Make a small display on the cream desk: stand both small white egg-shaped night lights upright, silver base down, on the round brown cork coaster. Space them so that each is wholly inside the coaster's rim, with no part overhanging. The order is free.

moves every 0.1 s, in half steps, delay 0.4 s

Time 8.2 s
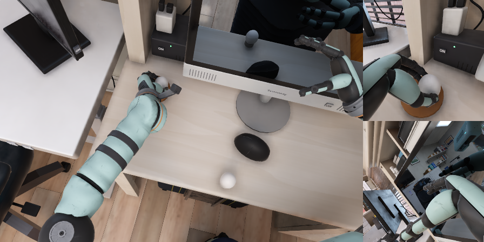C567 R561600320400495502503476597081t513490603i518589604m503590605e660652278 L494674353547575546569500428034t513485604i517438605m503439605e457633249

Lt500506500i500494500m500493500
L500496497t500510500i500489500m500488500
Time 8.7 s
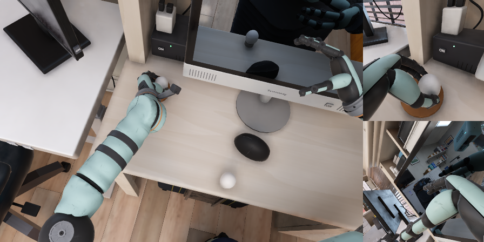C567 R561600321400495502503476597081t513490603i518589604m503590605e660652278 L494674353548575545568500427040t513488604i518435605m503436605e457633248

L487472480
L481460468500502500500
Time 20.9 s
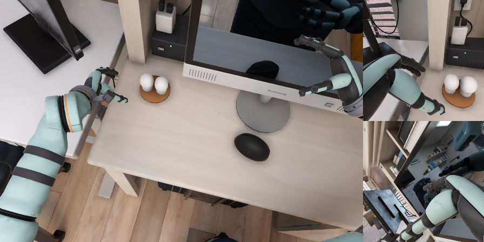C567 R561600321400495502503476597081t513490603i518589604m503590605e660652278 L467657340559576526540500408070t513502605i517419605m503420605e438626233

done
